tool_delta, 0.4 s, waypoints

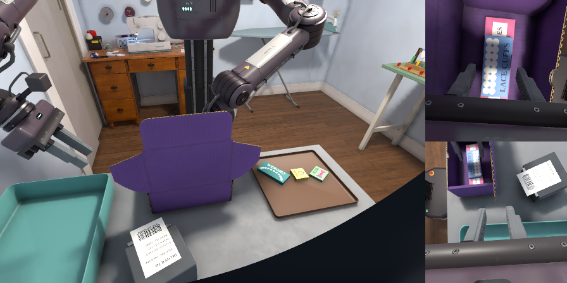R -270 311 356, 56 82 12, 21 0 -98, 30. L -59 487 481, -37 92 -10, -25 1 97, 62. Base. Camera 1371, 1 60 80, 100 -1 0

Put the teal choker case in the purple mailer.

R500500500 L510500431505500486503 B500500500
